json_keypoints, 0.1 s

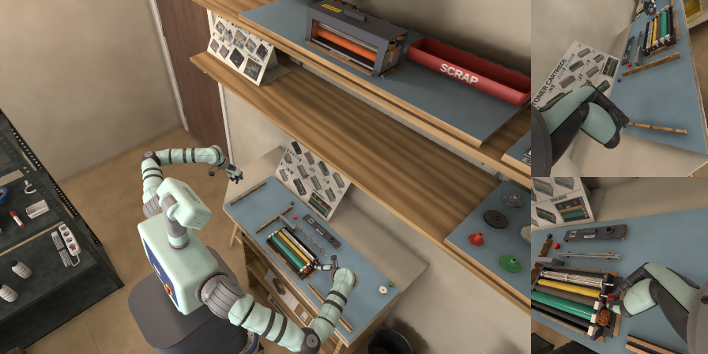R 487 -265 69, -39 80 -46, 76 1 -65, 4, tips 13 27 104, 13 49 105, 6 38 53. L 466 299 151, 1 -1 -100, -71 71 -1, 0, tips 18 -37 68, 15 -39 104, 5 -36 63. Base. Camera -89 -680 1418, 40 54 -74, 78 -63 -3
{"right": {"points": [534.5, -360.2, 124.3, 478.0, -264.7, 77.1, 496.5, -264.6, 61.4], "thumb": [13.0, 26.6, 104.2], "index": [13.2, 49.0, 105.2], "middle": [5.6, 37.9, 52.9]}, "left": {"points": [464.7, 300.0, 270.7, 458.5, 306.5, 150.6, 472.7, 292.3, 150.8], "thumb": [17.7, -36.8, 67.8], "index": [14.9, -38.6, 104.1], "middle": [5.4, -36.5, 62.9]}, "base": [0.0, 0.0, 0.000]}

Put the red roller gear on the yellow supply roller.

{"right": {"points": [531.6, -364.7, 101.3, 478.0, -266.5, 56.7, 492.9, -266.5, 43.4], "thumb": [13.9, 34.7, 102.1], "index": [14.2, 41.4, 102.6], "middle": [5.5, 38.2, 53.6]}, "left": {"points": [465.1, 300.2, 270.5, 458.8, 306.8, 150.4, 472.9, 292.6, 150.5], "thumb": [18.4, -36.7, 68.4], "index": [14.7, -39.7, 105.1], "middle": [5.4, -36.2, 62.8]}, "base": [0.0, 0.1, 0.000]}
